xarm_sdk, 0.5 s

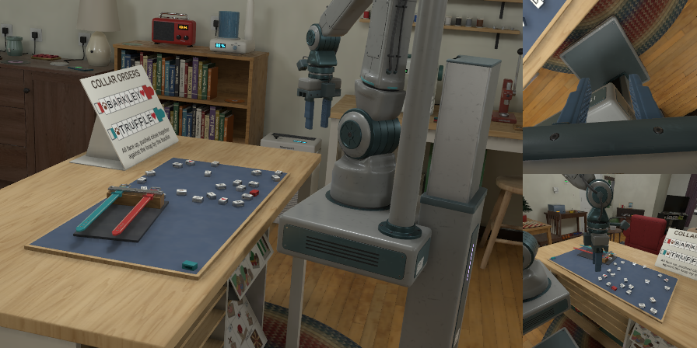R 242 -178 232, -1 0 -100, -47 -88 0, 42. Camera -403 1466 601, 42 -86 -28, -89 -45 6
arm.set_servo_cartesian([241.5, -177.7, 231.5, 179.8, 0.6, -27.8])
arm.set_gripper_position(327)

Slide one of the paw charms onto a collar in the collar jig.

arm.set_servo_cartesian([371.1, -123.6, 180.9, 179.7, 0.3, -42.7])
